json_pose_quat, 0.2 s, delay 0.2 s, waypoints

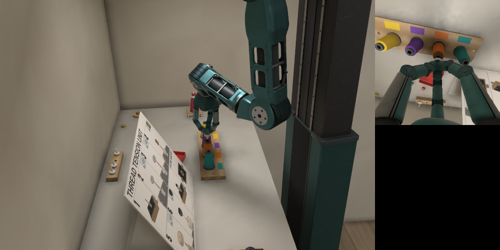R 166 -251 131, 4 -3 -100, 49 87 -1, 0, tips 0 -8 152, 7 4 152, -7 4 152. Base. Camera 426 949 822, -14 -87 -48, -98 19 -6
{"arm": {"position": [0.166, -0.251, 0.131], "rotation": [0.022, 0.254, 0.967, -0.012], "gripper": 0.000, "thumb": [0.000, -0.008, 0.152], "index": [0.007, 0.004, 0.152], "middle": [-0.007, 0.004, 0.152]}, "base": [0.000, 0.000, 0.000]}

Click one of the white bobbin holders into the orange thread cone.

{"arm": {"position": [0.167, -0.251, 0.113], "rotation": [0.010, 0.254, 0.967, -0.005], "thumb": [0.000, 0.002, 0.147], "index": [-0.005, -0.004, 0.144], "middle": [0.004, -0.003, 0.145]}}
